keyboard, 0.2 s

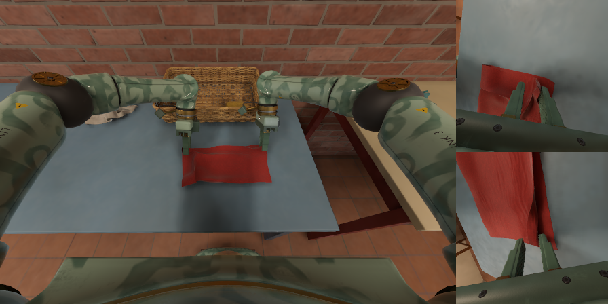R 135 468 343, 1 86 -51, -8 51 86, 24. L -154 469 325, -10 85 -51, -6 51 86, 25. Base. Head 0 56. Camera 495, 0 83 56, 100 0 0

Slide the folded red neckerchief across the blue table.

R> r11 w10 i1 z7 L> a1 r10 w10 i1 z5
